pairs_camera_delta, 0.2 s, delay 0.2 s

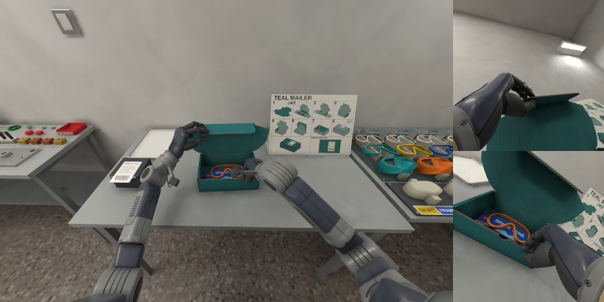R 77 109 616, -15 66 74, -5 -75 66, 1, tips 15 40 125, 23 56 126, 5 55 126, -10 43 56, -22 42 51. L -82 -67 595, 79 -33 51, 2 85 52, 2, tips 19 -41 123, 24 -58 126, 4 -60 126, -10 -43 56, -22 -42 51. Base. Head -2 38. Camera 539, 0 -78 -62

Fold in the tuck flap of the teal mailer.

R: position x=+0 y=+1 z=+1 grip=+31 thumb thumb_x=+0 thumb_y=-19 thumb_z=+0 index index_x=+0 index_y=+17 index_z=+0 middle middle_x=+0 middle_y=+17 middle_z=+0 ring ring_x=+0 ring_y=-3 ring_z=+4 little little_x=+0 little_y=-1 little_z=+2 | L: position x=+0 y=+1 z=+3 rotation rx=-0.5 ry=+0.0 rz=+0.0 grip=+32 thumb thumb_x=-2 thumb_y=+19 thumb_z=+1 index index_x=+0 index_y=-18 index_z=-2 middle middle_x=+1 middle_y=-18 middle_z=-2 ring ring_x=+0 ring_y=+1 ring_z=+3 little little_x=+0 little_y=+1 little_z=+3 | base forward=+0 left=+0 turn_left=+0.0
